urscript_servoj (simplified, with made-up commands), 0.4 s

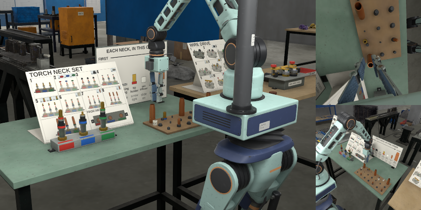R joints 15 40 15 99 -13 43 -87, 540 -35 125, 0 1 -100, -100 -5 0, 23. Torso joints 431. Base. Camera -822 1045 586, 75 -60 -28, -62 -78 0
servoj([0.2637, 0.6995, 0.2579, 1.7282, -0.2350, 0.7497, -1.5139])
rq_move(212)
set_torso([0.431])
set_base([0.000, 0.000, 0.0000])

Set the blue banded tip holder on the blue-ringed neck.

servoj([0.3614, 0.8064, 0.2747, 1.7035, -0.3246, 0.6754, -1.7529])
set_base([0.000, 0.000, -0.0001])
